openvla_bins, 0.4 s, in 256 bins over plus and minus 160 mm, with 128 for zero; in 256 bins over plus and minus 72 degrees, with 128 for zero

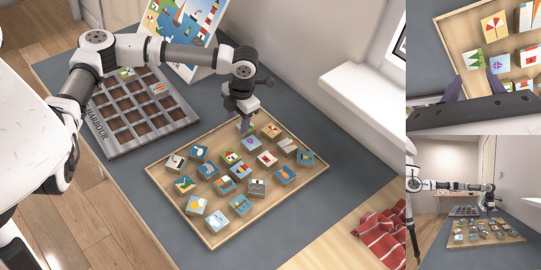R 98 -37 1246, -3 64 76, 57 64 -52, 55. Base. Camera 982, 3 -64 -76

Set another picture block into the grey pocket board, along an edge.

165 155 87 128 125 124 128 128 128 128
